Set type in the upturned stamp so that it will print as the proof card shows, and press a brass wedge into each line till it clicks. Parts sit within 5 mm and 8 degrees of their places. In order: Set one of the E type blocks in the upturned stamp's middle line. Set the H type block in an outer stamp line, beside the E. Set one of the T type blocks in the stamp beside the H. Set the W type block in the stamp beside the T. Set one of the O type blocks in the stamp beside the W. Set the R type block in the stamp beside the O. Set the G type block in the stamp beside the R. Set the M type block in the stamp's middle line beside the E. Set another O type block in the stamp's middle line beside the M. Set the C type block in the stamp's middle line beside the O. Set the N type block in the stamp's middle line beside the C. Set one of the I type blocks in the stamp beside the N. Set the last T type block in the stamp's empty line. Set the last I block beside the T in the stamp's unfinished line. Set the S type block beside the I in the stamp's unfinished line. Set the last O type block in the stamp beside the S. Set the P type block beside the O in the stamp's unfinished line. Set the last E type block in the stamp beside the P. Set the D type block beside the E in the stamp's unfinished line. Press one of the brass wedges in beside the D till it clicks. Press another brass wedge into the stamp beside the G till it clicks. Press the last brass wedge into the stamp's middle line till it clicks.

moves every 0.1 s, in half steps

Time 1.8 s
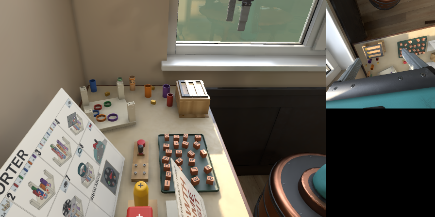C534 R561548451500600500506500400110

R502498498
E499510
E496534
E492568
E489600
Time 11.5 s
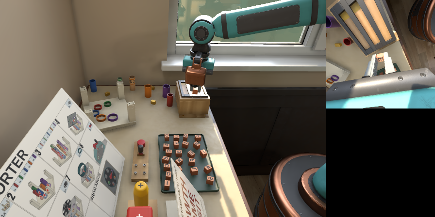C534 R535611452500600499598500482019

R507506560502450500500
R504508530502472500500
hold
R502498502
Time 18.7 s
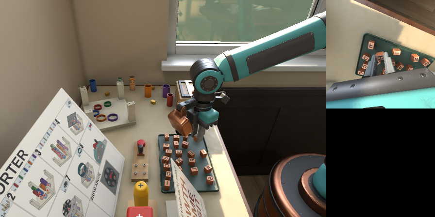C534 R532629402500600500555500416019

R495446592500598500500
R493452604500610500500
R493454607500614500500
R493454610502616500500
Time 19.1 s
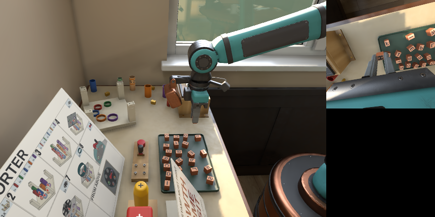C534 R531621418500600499499499400019

R493454610502616500500
R493454609502616500500
R493456609502616499500
R492460608502614499500
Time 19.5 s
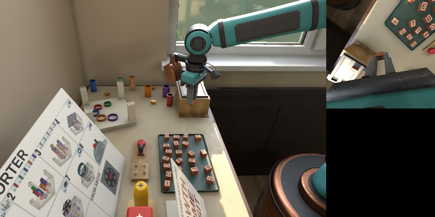C534 R529614436500600499437499422019

R491466607502614499500
R493478598501604499500
R494490588501592498500
R496506566502572501500
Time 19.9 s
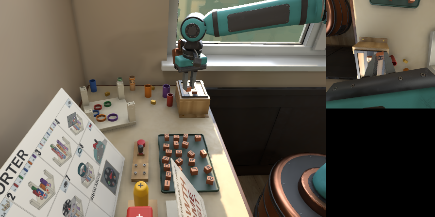C534 R528610453500600499404500473019

R497518547502552501500
R500518524
R501510510500512500500
R502502502500504500500
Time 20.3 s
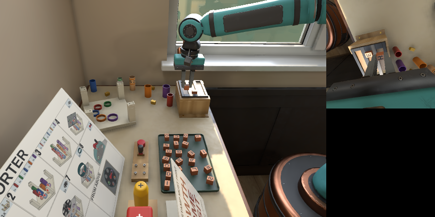C534 R527612459500600500400500495019

hold
hold
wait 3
R502496496
hold
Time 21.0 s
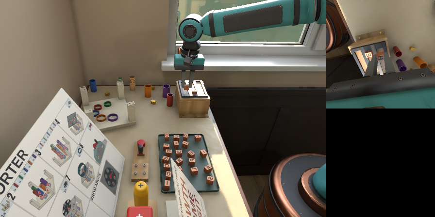C534 R527613459500600500400500496019

hold
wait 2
R500504496
R500510494500498500500
R500518494
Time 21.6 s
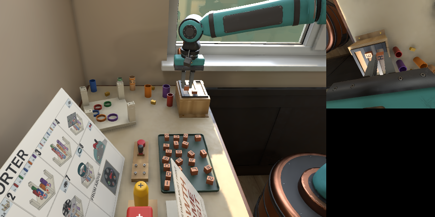C534 R527613459500600500400500495019

R500520496
R502518498
R502512498
R504506498
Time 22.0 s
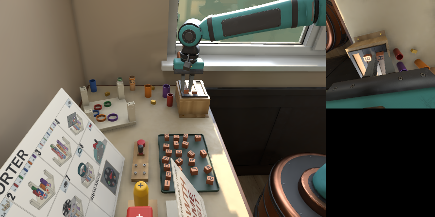C534 R527617459500600500400500495019

R504504498
R504506496
R502504496
R502502496
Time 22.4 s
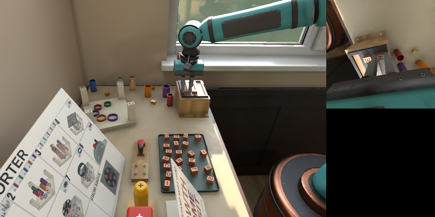C534 R527618458500600500400500495019

R502500496500500500510
R502500498500500500505
hold
hold
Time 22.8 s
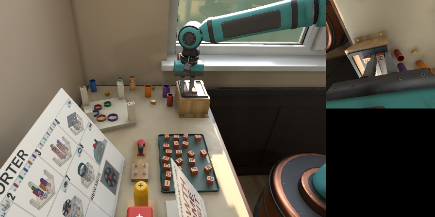C534 R527618458500600500400500495024

R502492498
R502472498
R500452492500496500500
R492444458500468500500
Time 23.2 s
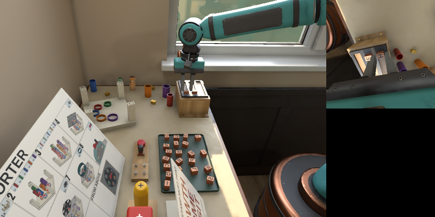C534 R527614458500600499400500494024

R483456417500436500500
R473492381500406500500
R468528361500390500500
R469550353500382500500
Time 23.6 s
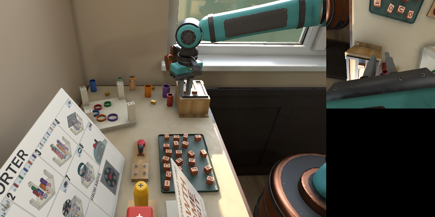C534 R523613439501600500416501445024

R467558350499380502500
R468556350499380502500
R467554352499382501500
R471554363498390501500
